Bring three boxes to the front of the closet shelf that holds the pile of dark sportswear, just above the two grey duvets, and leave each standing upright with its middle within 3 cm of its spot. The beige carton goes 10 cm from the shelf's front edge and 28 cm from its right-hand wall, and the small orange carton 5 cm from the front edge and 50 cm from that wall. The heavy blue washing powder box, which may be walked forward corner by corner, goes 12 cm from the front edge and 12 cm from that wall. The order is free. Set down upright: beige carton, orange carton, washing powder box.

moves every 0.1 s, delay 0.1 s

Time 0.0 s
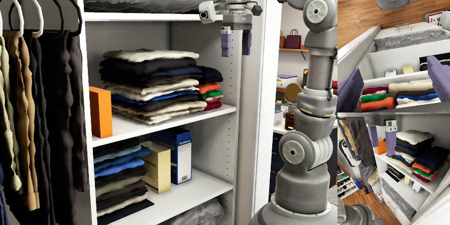C514 R554523548500600500425500434094e598490481

hold
R500501500
R500503500e500503500
R500507500e500507500
R500511500e500512500
R500515500e500517500
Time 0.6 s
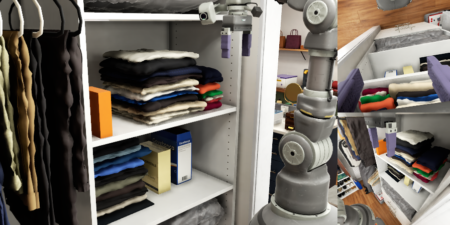C514 R554525548500600500425500434094e598492481

R500520500e500521500
R500524500e500525500
R500528500e500527500
R500531500e501528499
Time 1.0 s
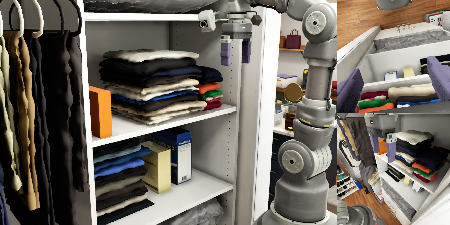C514 R554532548500600500425500434094e598499481

R500534500e501528498
R500531500e501528499
R500530499e501528499
R500527499e500528500
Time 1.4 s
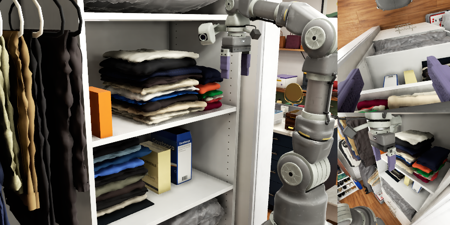C514 R554543548500600500425500434094e598508480

R501527500e500528500
R501527500e500528500
R500528500e500528500
R500528500e500528500
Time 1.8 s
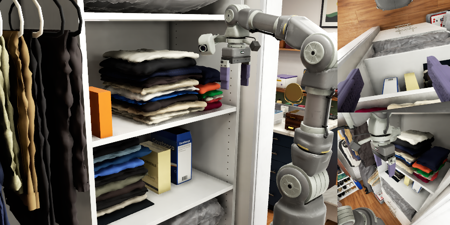C514 R554552548500600500425500434094e598517480

R500528500e500528500
R500527500e500528500
R500526500e500528500
R500528500e500528500
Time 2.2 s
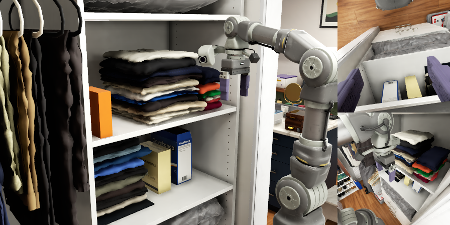C514 R554561548500600500425500434094e598526480

R500528500e500528500
R500528500e500528500
R500528500e500528500
R500527500e500528500
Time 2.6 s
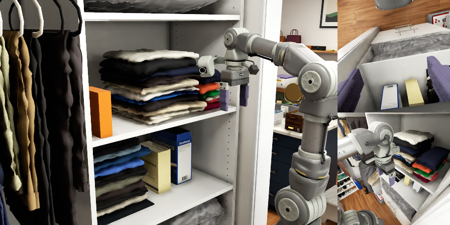C514 R554570548500600500425500434094e598535480

R500527499e500528500
R500526499e500528500
R500528499e500528500
R500528500e500528500
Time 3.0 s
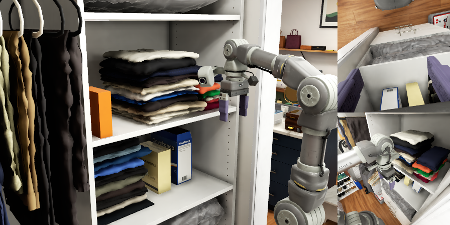C514 R554579548500600500425500434094e598544480

R500528500e500528500
R500528500e500528500
R500527500e500528500
R500527500e500528500
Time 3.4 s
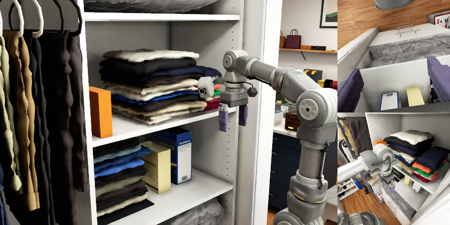C514 R554588548500600500425500434094e598553480

R500527500e500528500
R501528500e500528500
R501528500e500528500
R500527500e500528500
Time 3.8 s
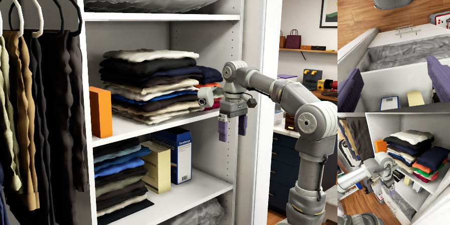C514 R554597548500600500425500434094e598562480

R500527500e500528500
R500528500e500528500
R500528500e500528500
R500528500e500528500
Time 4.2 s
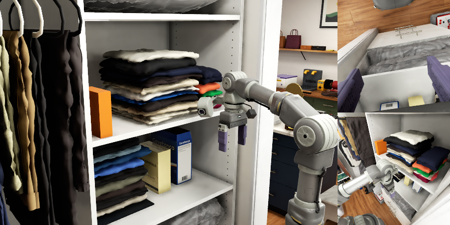C514 R554606548500600500425500434094e598571480

R500528500e500528500
R500527500e500528500
R500526500e500528500
R500523500e499528501
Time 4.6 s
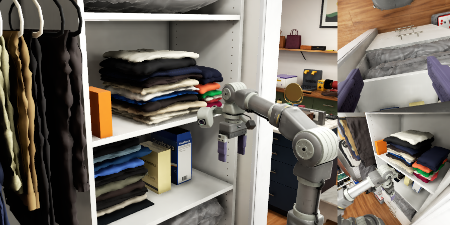C514 R554615548500600500425500434094e598580480

R500521500e499527501
R500517500e499522501
R500512500e500515500
R500508500e500508500
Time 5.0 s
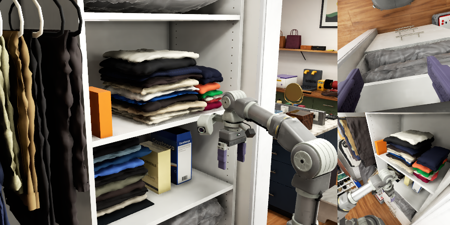C514 R554621548500600500425500434094e598588481

hold
hold
hold
hold
hold
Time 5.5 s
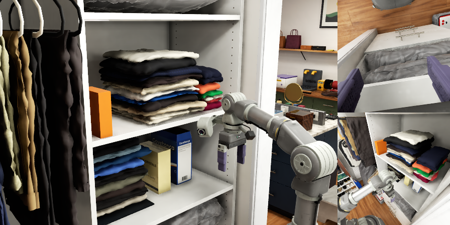C514 R554622548500600500425500434094e598589481

R502499500501499499500
R504499501503497498500
R507498503505495497500
R510497505508492496500e510501495
R514496507510489494500e514502494
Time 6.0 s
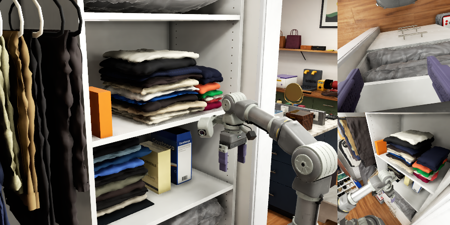C514 R555621549503600505428505431094e599589480

R518494509513486493500e519503493
R522492513515483491500e522503493
R524490517517480489500e527504494
R526487521518478488500e530505497
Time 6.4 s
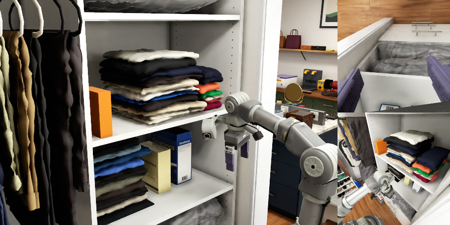C514 R562619553509597521442523422094e605590478

R527485525519475486500e534506501
R528484530520473484500e538508505
R526483536521471482500e541509511
R523483541521469481500e542511517
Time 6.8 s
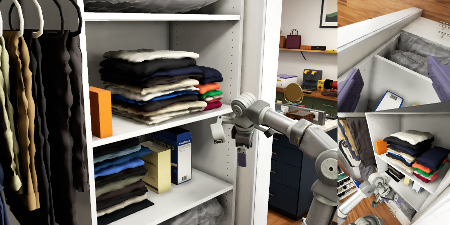C514 R571614562515588545472548417094e617592479

R518483546521468480500e542513525
R511484550521467478500e542516533
R502487553521466476500e539518541
R492491556521465474500e535520548
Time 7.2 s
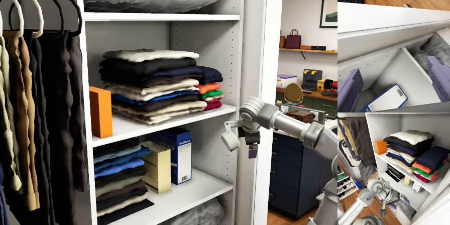C514 R575609577513571569515568428094e630597488

R480495556521464473500e530521554
R468499554521463473500e523523560
R455503550521463472500e516525564
R443508544521464472500e508526567
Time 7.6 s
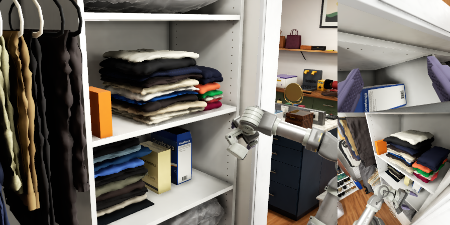C514 R567608595499551586560569460094e639604506

R432512537522464472500e499527568
R424516527522465473500e492527566
R418520517521466474500e485527563
R415522507521467476500e480526560
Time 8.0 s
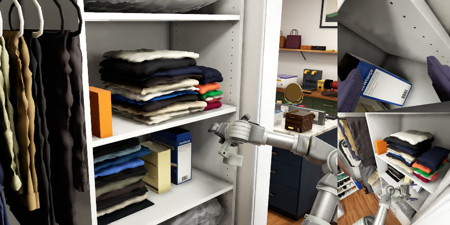C514 R545613606477533592587550504094e637612528

R415524497521469478500e476526555
R418525489520471480500e473524549
R424525483519473482500e472523542
R431523479517476485500e472520536
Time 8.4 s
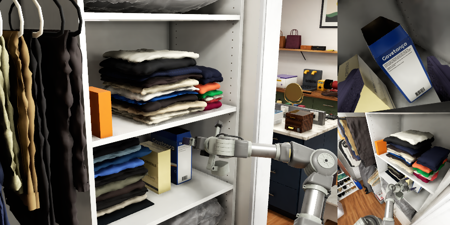C514 R518621604453521586588523542094e628620544

R441521477515479488500e475518530
R451517477512483490500e478515524
R463514480509487493500e482512518
R474510485507491495500e487509512
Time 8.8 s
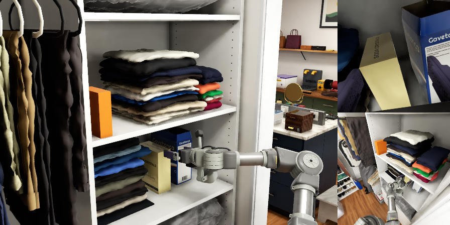C514 R500627597439515577579504562094e620625553

R485506491504494497500
hold
R498500499
hold
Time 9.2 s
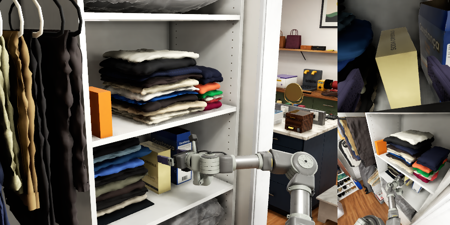C514 R496629595435514575575500566094e619626554

hold
R496507509
R491515518500500501500
R483521528e484517518
R476521532e477519520
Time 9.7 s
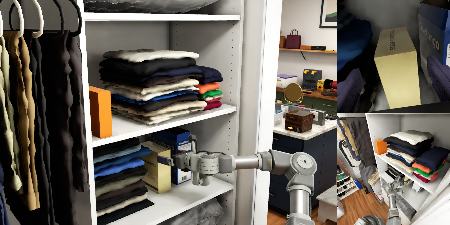C514 R495631598435514575575500566094e616628557

R472518534e472518520
R471517534e470517518
R473515531e472515515
R478512526500500500470e477513512
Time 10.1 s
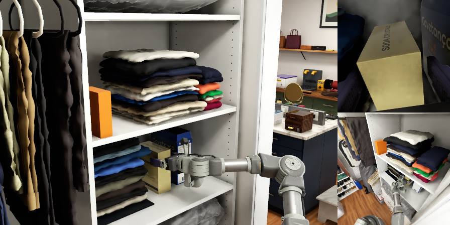C514 R486637609435514575575500566094e607634563

R485508517e484509508
R492504509e491505504
R497501503e496502501
R500499501e499500500
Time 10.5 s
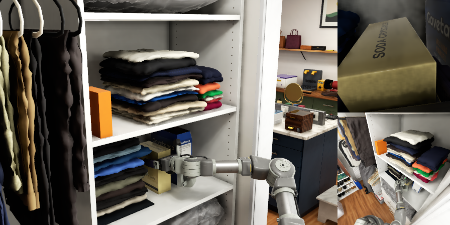C514 R481640615435514575575500566076e603637565

hold
hold
hold
hold
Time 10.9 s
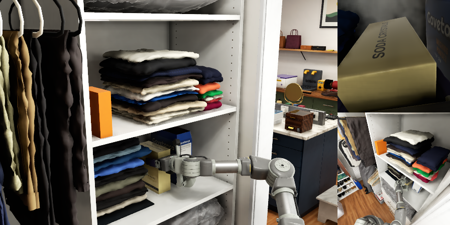C514 R481640615435514574575500566073e603636565

hold
hold
R501498499
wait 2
R505494493
R509491486
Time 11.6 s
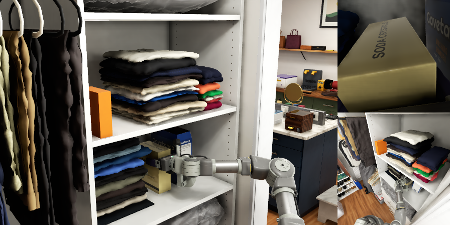C514 R481640615435514575575500566073e604636565

R517491474e517490491
R523494465e523491490
R528497460e528491488
R529498458e529491487
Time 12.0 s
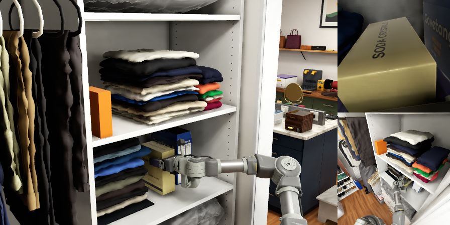C514 R487638605435514575575500566073e610633562

R528499460e526491487
R524501465e522494489
R519504473e517497492
R513506481e511500496
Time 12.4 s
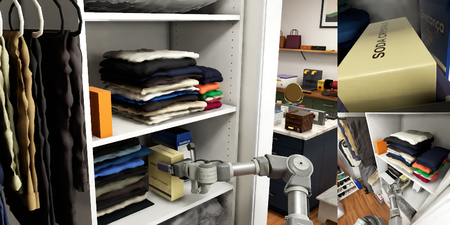C514 R496638593435514575575500566073e618630558

R507505489
hold
R501500498
hold
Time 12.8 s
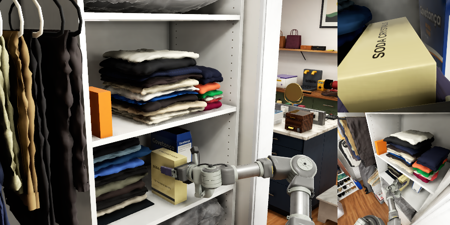C514 R498640591435514574575500566073e620630557

hold
R501499500500500500521
hold
hold
R500499499
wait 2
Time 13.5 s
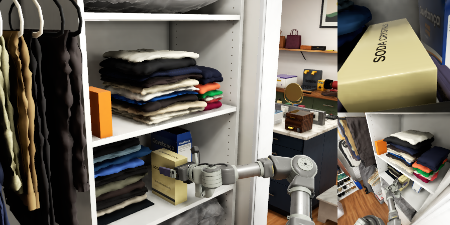C514 R498640591435514574575500566094e620630557

R502494497
R506481493
R511465487e511484483
R516450482e515479477
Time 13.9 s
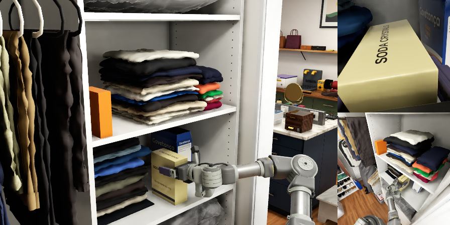C514 R499637590435514575575500566094e621628555

R523445485501500501500e521483476
R531448494502500502500e528492478
R540460510504500503500e537507485
R548474528505500505500e543524493
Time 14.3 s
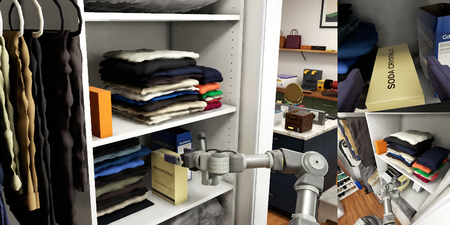C514 R506620586435513575575500566094e630624548

R552486540507500506500e546536498
R554493546507500506500e546543499
R544495550509500507500e533545506
R525493553511500509500e513546520
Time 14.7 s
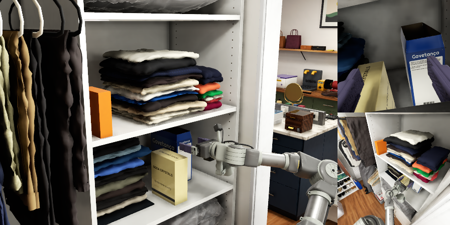C514 R523615598434504575575500566094e644636547

R503494552512501510500e493544532
R487495544511501510500e480535534
R483497529508501507500e480521525
R488498515
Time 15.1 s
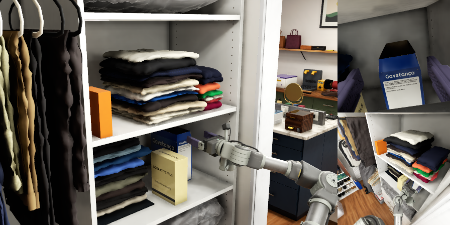C514 R525613614435488575575500566094e641648556

R494499505502500502500
hold
hold
hold
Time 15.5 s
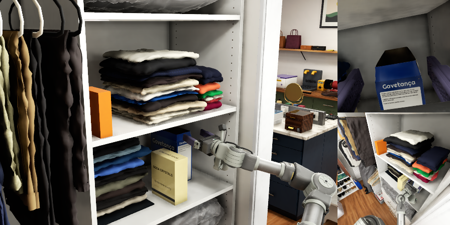C514 R523613616435484575575500566094e639649558

hold
hold
R499500499
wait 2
R491497510501500501460
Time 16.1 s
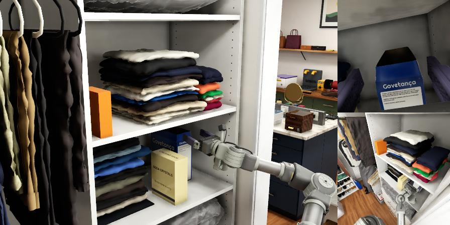C514 R522613616435484574575500566094e639649558

R482494521502500502460
R472492533503500503460
R467491538e460506523
R466490539
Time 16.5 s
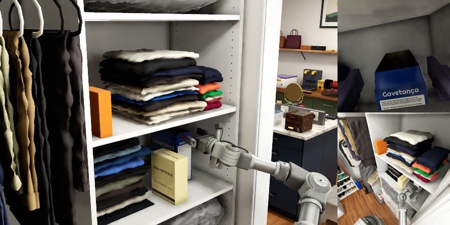C514 R517611623435481574575500566094e631650563

R467490538
R472494532499500499500
R479499524497500498464
R488506514496501496500
